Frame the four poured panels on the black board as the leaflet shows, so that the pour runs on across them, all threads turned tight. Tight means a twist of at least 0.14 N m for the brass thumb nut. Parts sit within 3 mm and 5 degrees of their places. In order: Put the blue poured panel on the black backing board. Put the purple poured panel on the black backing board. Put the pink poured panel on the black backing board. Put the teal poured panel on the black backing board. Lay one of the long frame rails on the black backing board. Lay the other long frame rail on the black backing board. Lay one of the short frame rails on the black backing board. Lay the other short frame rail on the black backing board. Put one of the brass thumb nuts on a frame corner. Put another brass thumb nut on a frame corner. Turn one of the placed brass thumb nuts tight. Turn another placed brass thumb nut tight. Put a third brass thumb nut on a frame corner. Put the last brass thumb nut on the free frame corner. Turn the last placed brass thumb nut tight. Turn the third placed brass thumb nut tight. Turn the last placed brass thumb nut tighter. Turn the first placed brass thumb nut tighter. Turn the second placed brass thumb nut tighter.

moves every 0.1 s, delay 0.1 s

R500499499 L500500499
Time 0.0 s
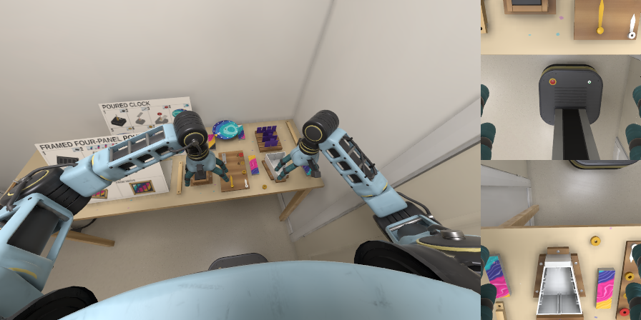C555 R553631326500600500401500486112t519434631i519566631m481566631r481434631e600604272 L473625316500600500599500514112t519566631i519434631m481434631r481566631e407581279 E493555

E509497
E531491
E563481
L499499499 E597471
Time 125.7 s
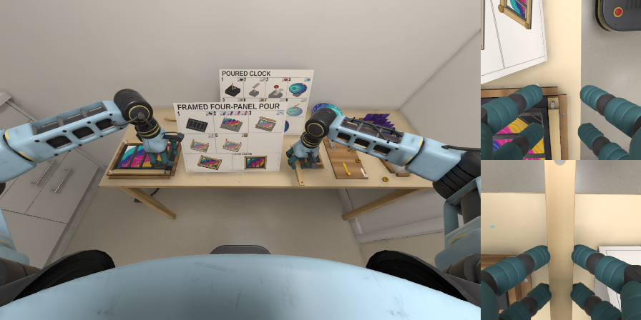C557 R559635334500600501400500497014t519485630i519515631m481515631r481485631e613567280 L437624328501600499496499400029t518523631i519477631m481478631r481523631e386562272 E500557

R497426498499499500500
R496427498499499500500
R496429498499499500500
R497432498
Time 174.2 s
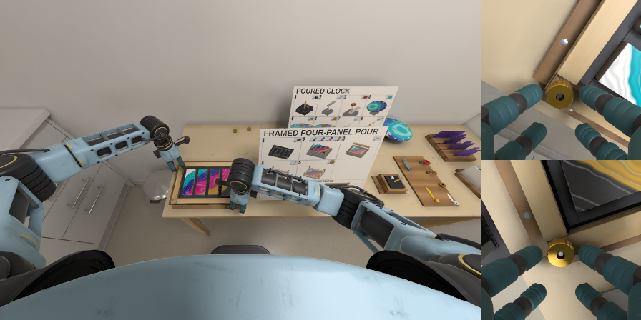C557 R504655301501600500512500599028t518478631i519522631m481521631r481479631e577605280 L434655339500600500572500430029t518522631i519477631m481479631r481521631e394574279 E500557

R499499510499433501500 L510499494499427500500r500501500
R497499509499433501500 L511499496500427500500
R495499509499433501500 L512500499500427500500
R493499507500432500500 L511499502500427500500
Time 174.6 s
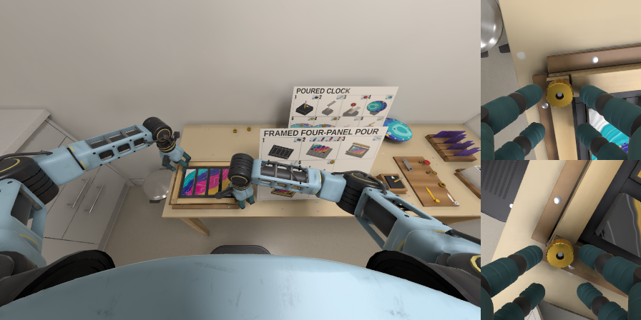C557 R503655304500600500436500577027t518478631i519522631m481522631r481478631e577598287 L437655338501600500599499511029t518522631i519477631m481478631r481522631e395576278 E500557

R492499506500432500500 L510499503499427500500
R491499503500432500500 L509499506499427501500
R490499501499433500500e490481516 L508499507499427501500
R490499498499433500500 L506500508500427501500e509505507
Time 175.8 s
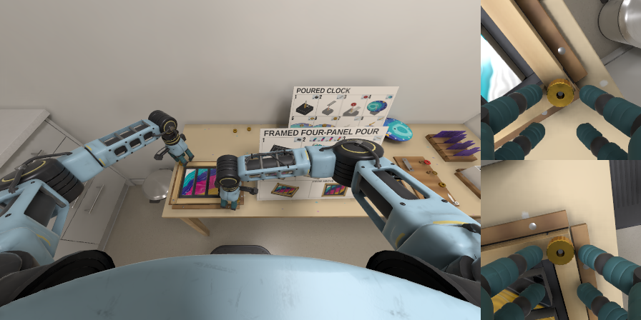C557 R494655301500600500501500400027t518478631i519522631m481522631r481478631e569582299 L438655346501600499408501538029t518522631i519477631m481478631r481522631e401582281 E500557

R504499489500433500500e498483507 L490499500500427501500
R507499490500433500500e499482507 L490499497500427501500
R508500491499436500500 L491499495500431500500
R506500493499455500500 L494499496500452500500
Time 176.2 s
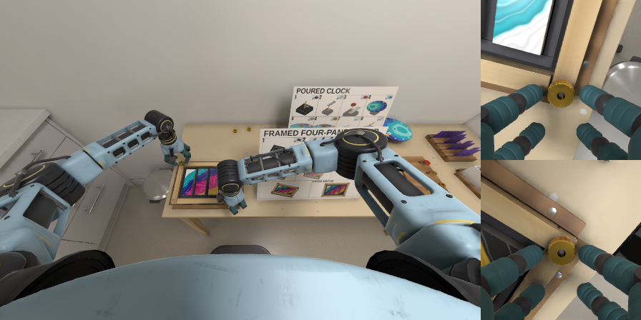C557 R496655298500600500572500431027t518478631i519522631m481522631r481478631e569576301 L434655346501600499411500454029t518522631i519477631m481478631r481522631e400584279 E500557

L498499497500475500500
R502499499500493500500
hold
hold
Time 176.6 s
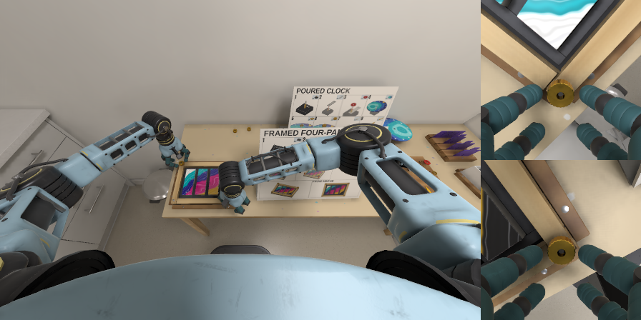C557 R497655297500600500585500447027t518478631i519522631m481522631r481478631e569575301 L433655345501600499424500435029t518522631i519477631m481478631r481522631e400584278 E500557

Rt500505500i500496500m500495500r500505500 L501499500t500495500i500506500m500505500r500496500
R501500499500501500500 L500499500500501500500
Rt500505500i500496500m500495500r500505500 Lt500495500i500506500m500505500r500496500
R501500500500505500500t500505500i500496500m500495500r500505500 L501499500500506500500t500494500i500506500m500505500r500496500
R498499503500524500500t500501500i500499500m500499500r500501500 L504499502501526500500t500498500i500501500m500504500r500496501
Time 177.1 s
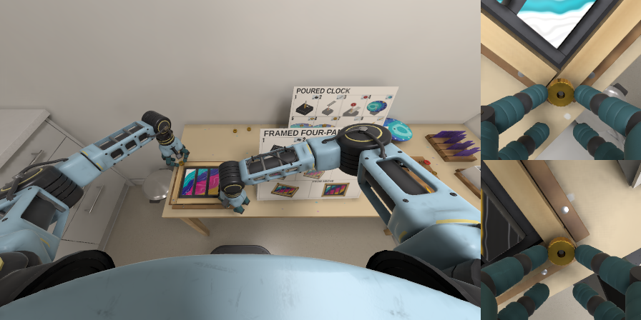C557 R497655297500600500584500446019t518483631i519518631m481516631r481484631e569575301 L433655346501600499422500437018t518517632i519483632m481484631r481517631e400584278 E500557

R496499505501545500500t500504498i500494498m500494498r500506498 L508499503501548500500i500503499m500501499r500499500
R496500508501560500500t500508496i500488495m500489495r500511495 L511500503501565500500t500495498i500510497m500506498r500495498
R496500508501566500500t500510496i500484494m500486494r500514494 L513499501501571500500t500491496i500516494m500512495r500489495
R498500509500568500500 L512499498501573500500t500488495i500518492m500514494r500486494
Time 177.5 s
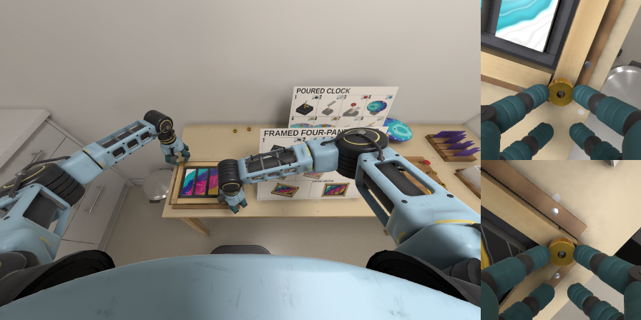C557 R495655299500600500546500411016t518485630i519517630m481509628r481491628e569579300 L436655347501600499401501488016t519516631i519484632m481488630r481514630e402583280 E500557

R500499510500568500500t501509497i500484494 L512499496501573500500
R502499510500568500500 L511499493500573500500r500494497
R504499509501568500500 L509499491500573500500
R507499508501568500500t500509497e506511493 L507498490501573500500
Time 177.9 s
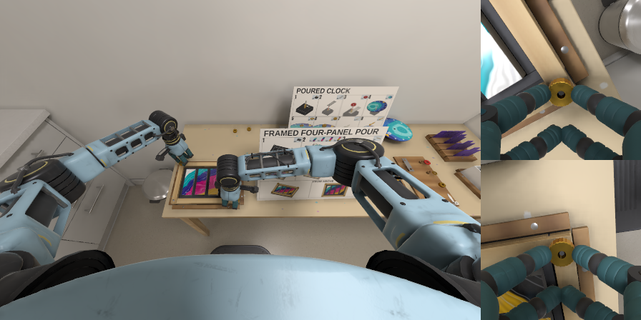C557 R495655303500600499457500410015t519485630i519517630m481506627r481494627e570585297 L440655345501600499435501576015t519516631i519484631m481495627r481507628e401582281 E500557

R508499507501568500500e507511493 L505499488501573500500
R509499505501567500500e508511492 L503498488501573499500
R510500503501567500500e509514490 L500499487500573500500
R511499501500568500500e510514489 L498499488500573500500
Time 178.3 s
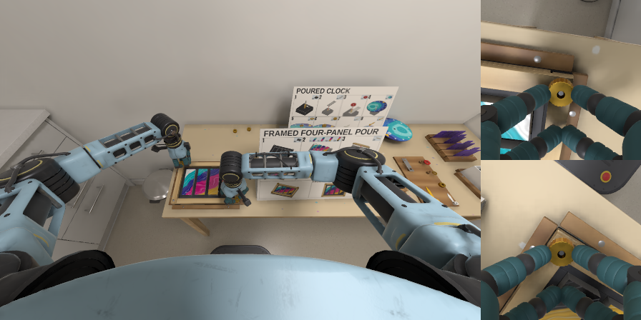C557 R497655305500600500408500460015t519485630i519516630m481506627r481494627e573589294 L441655342501600500507500600015t519516631i519484631m481495627r481507627e399580280 E500557

R512499500500568500500 L495499489500572500500
R511499497500568500500 L493499490500572500500
R511499495501568500500 L491499492500573500500
R509499493501568500500 L490499494501573499500
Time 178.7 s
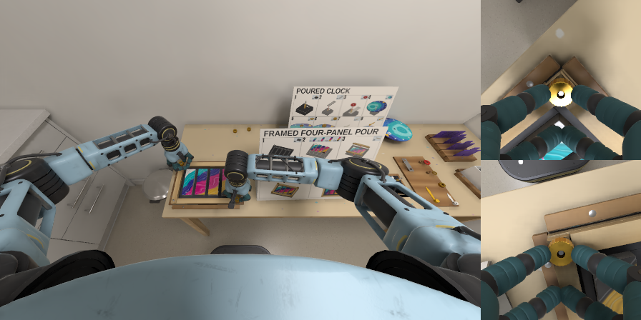C557 R501655305500600500408500540015t519485631i519516630m481506627r481494627e576595290 L439655338500600499581500559015t519515631i519484631m481495627r481507627e396577279 E500557

R508499492501568500500 L489499497501573499500
R506499490500568500500 L489499499501573500500
R505500490500568500500e501518482 L490499502500573500500e498492503
R502500489500568500500e498518482 L491499504500573500500
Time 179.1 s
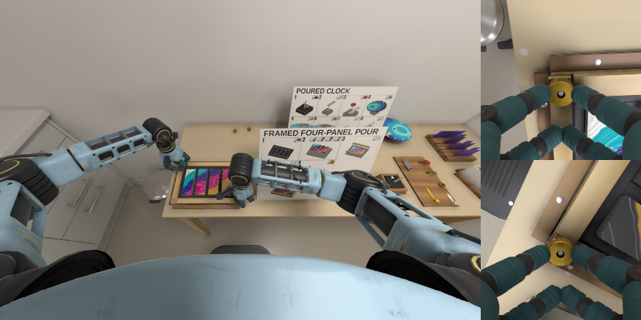C557 R504655303500600500467500594015t519484631i519516630m481506627r481494627e578602283 L435655338501600500597499475015t519516631i519484631m481495627r481507627e394575278 E500557

R500499489501568500500 L492498507500573500500
R498499489501568500500 L494499508501573500500
R496499490501568500500 L496499510501573500500
R494499491500568500500 L498499510501573499500
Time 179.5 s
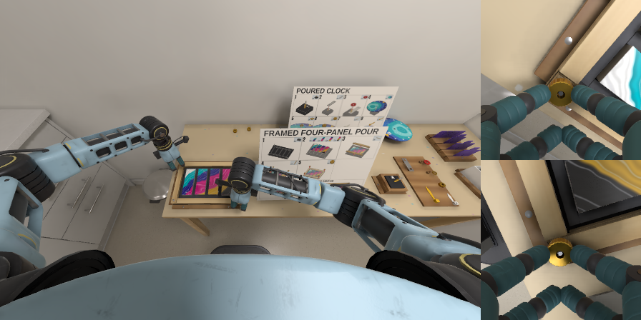C557 R503655299500600500546500589015t518484631i519515630m481506627r481494627e575609275 L432655340501600499542499409015t519515631i519484631m481495627r481507627e395573279 E500557

R493499492500564500500e483517478 L500498510500569500500
R495500495501545500500 L501498507500549500500
R498499497501523500500
L501499500501508500500
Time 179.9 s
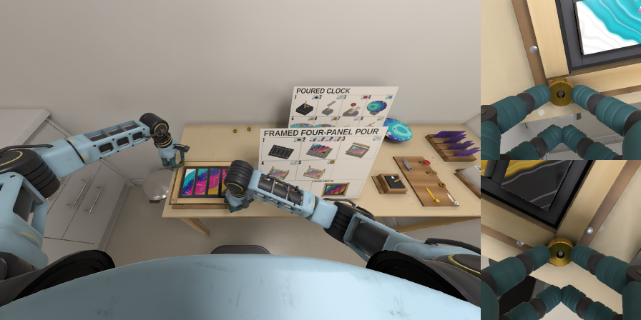C557 R501655297500600500592500540015t518484631i519515630m481506627r481494627e571613269 L432655344501600499471499404015t519515631i519484631m481495627r481507627e397573281 E500557

Rt500508497i501491497m500499500r500501500
Rt500509497i501489496m500497499r500503499
Rt500507498i500491497m500497499r500503499 Lt500492497i500513495m500504498r500496498
Rt500502499i500497499m500499499r500501499 Lt500497499i500505498m500501499r500499499
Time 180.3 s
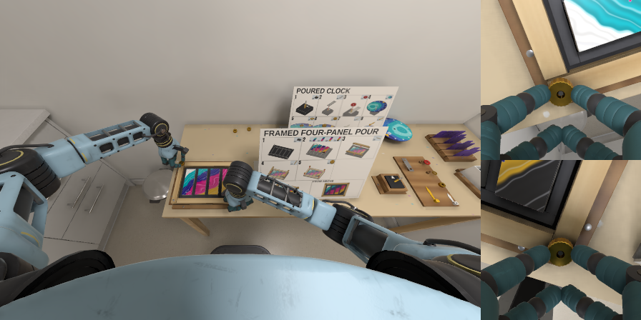C557 R501655297500600500593500538016t518484631i519516631m481507627r481493627e571613269 L432655344501600500468500405016t519516631i519484631m481494627r481508628e397573281 E500557

Rt500499500i500501500m500501500r500499500 L501498499500499500500t500501500i500499500m500499500r500501500
R501500499500499500500t500497500i500503500m500503500r500497500 Lt500503500i500497500m500497500r500503500
R501500499500495500500t500495500i500505500m500505500r500495500 L500499499500495500500t500505500i500495500m500495500r500505500
R503500501500476500500t500495500i500505500m500510502r500490502 L500499495500475500500t500506500i500495500m500489502r500509502
R506499503500455500500t500497500i500503500m500510503r500490503 L500499491499452500500t500503500i500497500m500488503r500510503
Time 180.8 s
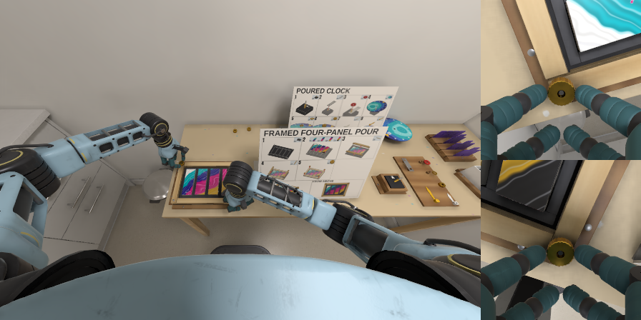C557 R501655297500600500589500546026t518479631i519520631m481512628r481488628e572613270 L432655344501600500477500403026t519521631i519479631m481489628r481513628e396573281 E500557

R508499506500440500500m500509503r500491503 L502499488499435500500m500490503r500508503
R508499507500434500500m500506502e515479526 L503499488499429500500m500494502r500506502
R506500509499432500500r500496501e513477527 L506499489500427501500
R504499509499432500500e509477525 L508499490499427501500m500498500
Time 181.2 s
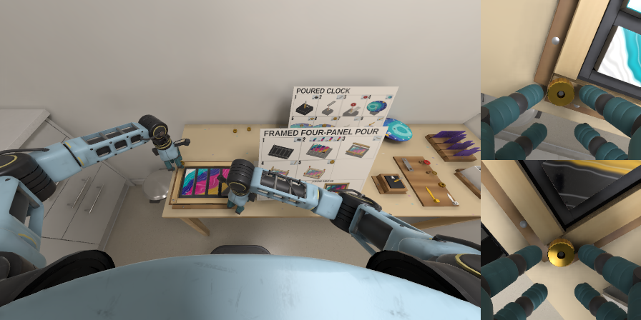C557 R503655300501600501533499594028t518478631i519522631m481521631r481480631e576606278 L432655340501600499555499416028t519522631i519478631m481480631r481521631e394574278 E500557

R502499510499432500500e505478523 L510499492500427500500
R500499510499432501500m500501500e502479521 L511499494500427500500m500499500
R497499510499433500500e499479520 L512500496500427500500
R495499509499433500500e496480519 L512499498499427500500
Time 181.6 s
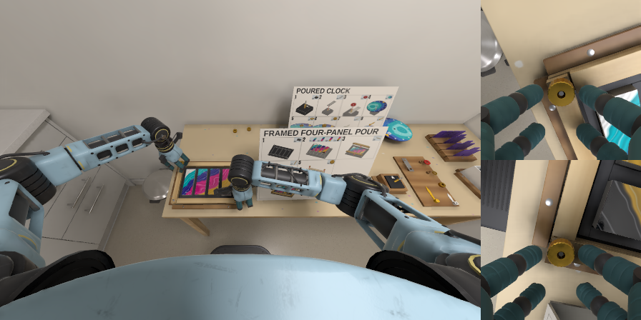C557 R503655304501600500445500583028t518478631i519522631m481522631r481478631e578599286 L436655338501600500600499500028t519522631i519478631m481478631r481522631e394575278 E500557

R493499507500432500500e494481518 L512499501499427500500
R492500505500432501500e493482517 L511499503499427500500
R491499503500432501500 L510499506500427501500
R491499501499432500500 L509499508500427501500
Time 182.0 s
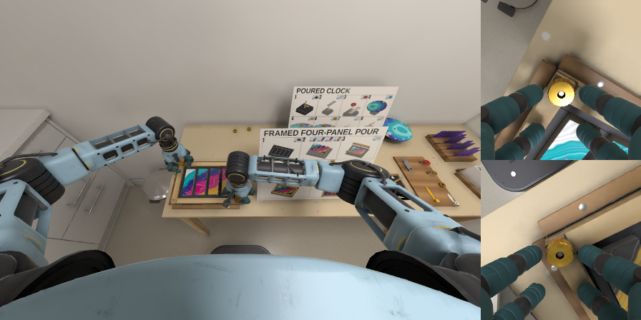C557 R500655306500600500404500527028t518478631i519522631m481522631r481478631e575592292 L439655339501600499572500570028t519522631i519478631m481478631r481522631e397578279 E500557

R490499499499432500500 L506499509499427501500e510505507
R490499497500432500500 L505499510499427500500e510504507
R491499495500432500500 L501499511500427500500
R492499493500432500500 L499500510500427501500
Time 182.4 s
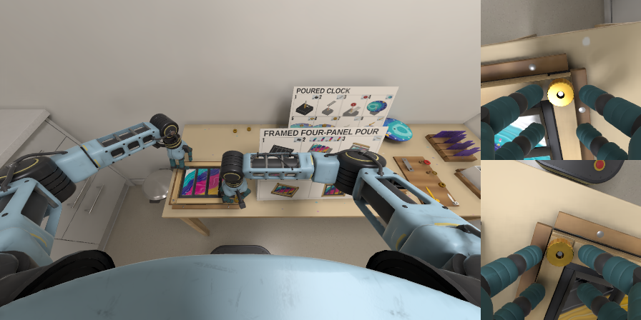C557 R496655305500600500421500439028t518478631i519522631m481522631r481478631e571587296 L441655343501600499481501598028t519522631i519478631m481478631r481522631e400580281 E500557

R494499491499433500500 L496499509500428501500
R495500490499433500500 L495499508499428501500
R497500489500432500500 L493499507500427500500
R499499489500432500500 L491499505500427500500
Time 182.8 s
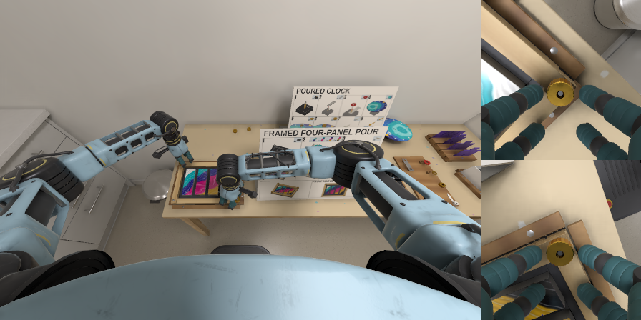C557 R494655301501600500491500400028t518478631i519522631m481522631r481478631e569583298 L438655346501600499412501548028t519522631i519478631m481478631r481522631e402582281 E500557

R502499488500432500500 L489500502500427501500
R504499488499432500500e499483507 L489499500499427501500
R506499489499432500500 L490499497499427501500
R508499491499436500500 L491499495500431500500
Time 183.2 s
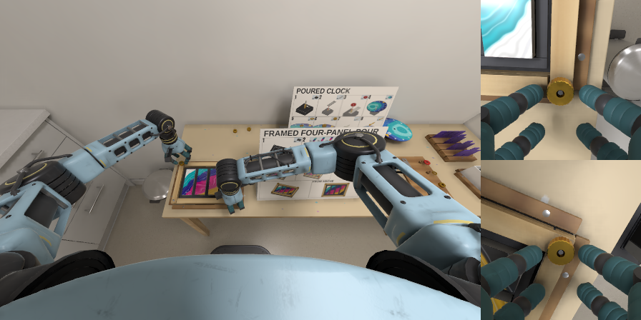C557 R495655298501600500559500419028t518478631i519522631m481522631r481478631e568577301 L435655347501600499404500473028t519522631i519478631m481478631r481522631e401584280 E500557

R506500494500455500500 L493499496500452500500
L497499497500475500500
R502499499500493500500
hold
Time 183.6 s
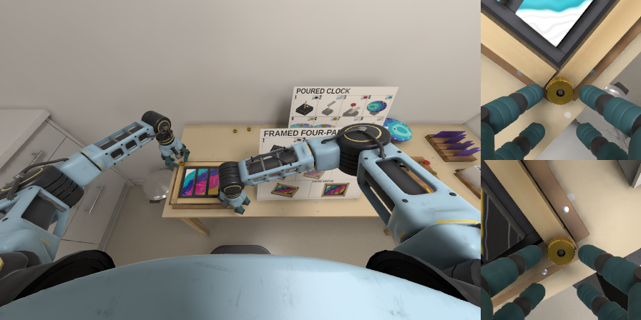C557 R497655297501600500585500448028t518478631i519522631m481522631r481478631e569575302 L433655346501600499424500435028t519522631i519478631m481478631r481522631e400584278 E500557

hold
Rt500505500i500496500m500495500r500505500 Lt500495500i500506500m500504500r500495500
R500500499500501500500 L501499499500501500500
Rt500505500i500496500m500495500r500505500 Lt500495500i500506500m500504500r500495500
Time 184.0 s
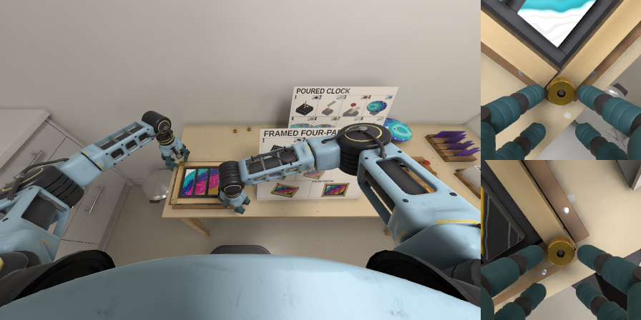C557 R497655297501600500585499448022t518481631i519519631m481519631r481481631e569575302 L433655346501600499424500436021t519519631i519482631m481481631r481519631e400584278 E500557

R500500500500505500500t500505500i500496500m500495500r500505500 L502499500500506500500t500495500i500505500m500504500r500495500
R498500502500524500500t500505500i500496500m500496500r500504500 L505499501501526500500t499500500i500501499m500504500r500496500
R496500505500545500500t500502499i500496499m500497499r500503499 L508499502501548500500t500499500i500503499m500501500r500499500
R495500507501561500500t500505497i500490496m500492496r500508496 L511499502501565500500t500495498i500509497m500505498r500494498
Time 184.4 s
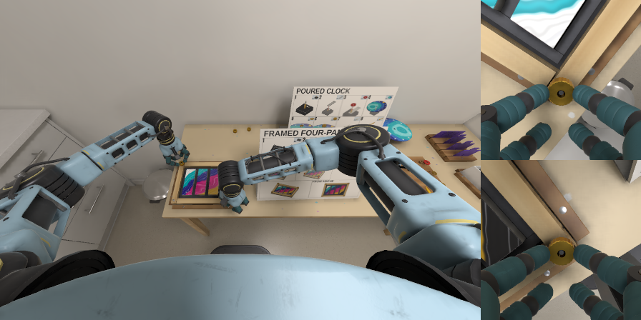C557 R496655298501600500570499429017t518484631i519518631m481514631r481486631e568577301 L434655346501600499409501458018t518517631i519483631m481485631r481514631e401584279 E500557

R496500508501566500500t500509496i500484493m500487494r500513494 L512499501501571500500t500490497i500515495m500511496r500489495
R498500509501568500500m500488495 L512499498501573500500t500488495i500518492m500514494r500486493
R500499510501568500500t500510497i500484494m500492497r500508497e503512495 L512499496501573500500i500518493r500490495
R502499510501568500500e504511495 L511499493500573500500i500519492r500493497
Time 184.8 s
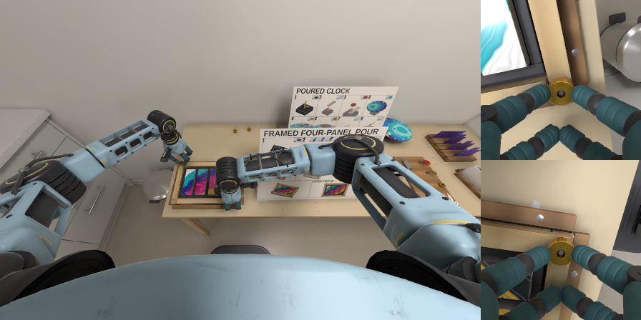C557 R495655301501600500497500400015t518485630i519516630m481506627r481494627e568582299 L438655346501600500409501541015t519516631i519484631m481493627r481505627e402583281 E500557

R504499509501568500500e506511494 L509499492500572500500t500489496
R507499508501568500500t501510496e508512493 L507499490501572500500
R508499507501568500500 L505499489501573500500
R510499505501568500500 L502499488501573499500
